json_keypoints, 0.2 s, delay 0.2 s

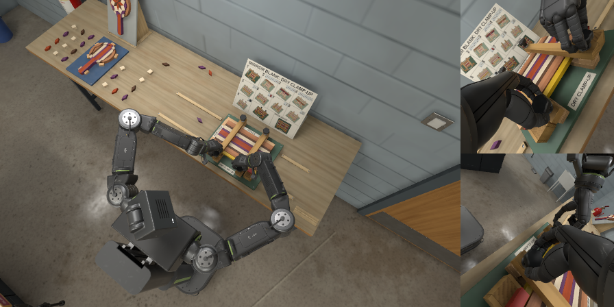R 505 -73 107, 0 -1 -100, -23 97 -1, 29, tips 12 18 104, 21 59 106, 5 60 105, -8 34 54, -18 33 49. L 505 78 107, 0 1 -100, -92 38 1, 29, tips 12 -18 104, 20 -61 105, 5 -59 105, -8 -34 55, -18 -33 49. Base. Camera 107 -295 1355, 32 23 -92, 57 -82 0
{"right": {"points": [505.0, -72.0, 227.5, 510.9, -97.3, 107.7, 499.7, -49.2, 107.2], "thumb": [12.1, 17.5, 104.3], "index": [20.5, 59.4, 105.5], "middle": [5.2, 59.6, 104.9], "ring": [-8.2, 34.0, 54.5], "little": [-17.8, 33.0, 49.4]}, "left": {"points": [505.3, 76.8, 227.2, 481.9, 87.0, 107.4, 527.6, 68.1, 107.1], "thumb": [12.4, -18.4, 104.1], "index": [19.9, -61.2, 105.0], "middle": [4.7, -59.5, 105.2], "ring": [-8.0, -33.7, 54.5], "little": [-17.8, -32.7, 49.3]}, "base": [0.0, 0.0, 0.000]}

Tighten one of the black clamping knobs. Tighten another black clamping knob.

{"right": {"points": [505.1, -73.6, 228.4, 496.1, -87.7, 108.5, 513.5, -60.2, 108.4], "thumb": [15.4, 49.9, 92.4], "index": [18.2, 41.6, 100.3], "middle": [4.8, 45.6, 99.6], "ring": [-8.1, 34.0, 50.5], "little": [-16.9, 33.0, 46.2]}, "left": {"points": [505.2, 77.2, 228.2, 499.1, 92.4, 108.2, 511.4, 62.3, 108.2], "thumb": [15.2, -48.2, 93.2], "index": [18.1, -43.6, 100.0], "middle": [4.8, -44.1, 98.4], "ring": [-8.0, -33.7, 51.5], "little": [-16.8, -32.7, 46.2]}, "base": [0.0, -0.1, 0.000]}
